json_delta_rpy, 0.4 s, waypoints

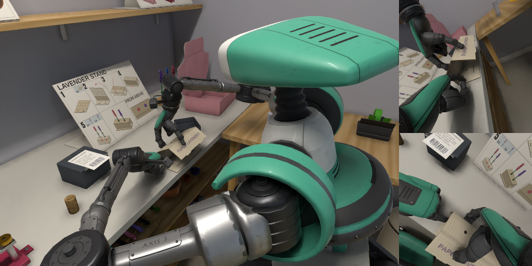R 501 -116 73, -46 1 -89, 89 0 -46, 75, tips 15 2 125, 24 92 125, 6 92 125, -10 41 60, -22 41 55. L 502 -4 -1, 4 -15 -99, -29 94 -16, 0, tips 32 -78 94, 29 -110 121, 6 -40 64, -10 -37 59, -22 -37 55. Base. Camera 45 533 556, 41 -77 -49, -89 -47 -2

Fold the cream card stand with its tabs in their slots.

{"right": {"position": {"x": -3.7, "y": -0.4, "z": -13.6}, "rotation": {"roll": 0.1, "pitch": -12.7, "yaw": 0.0}, "grip": 0.61, "thumb": {"thumb_x": 0.0, "thumb_y": 5.5, "thumb_z": 0.1}, "index": {"index_x": -0.1, "index_y": -4.0, "index_z": 0.2}, "middle": {"middle_x": -0.5, "middle_y": -4.1, "middle_z": 0.1}, "ring": {"ring_x": 0.1, "ring_y": 0.0, "ring_z": 1.1}, "little": {"little_x": 0.3, "little_y": -0.4, "little_z": 1.2}}, "left": {"position": {"x": -0.1, "y": 3.6, "z": -12.8}, "rotation": {"roll": 3.0, "pitch": 0.8, "yaw": 0.2}, "index": {"index_x": -3.3, "index_y": 18.0, "index_z": 4.4}, "middle": {"middle_x": 0.0, "middle_y": 0.0, "middle_z": -0.1}, "ring": {"ring_x": 0.0, "ring_y": 0.0, "ring_z": -0.2}, "little": {"little_x": 0.4, "little_y": -0.2, "little_z": 0.8}}, "base": {"forward": 0.0, "left": 0.1, "turn_left": 0.0}}
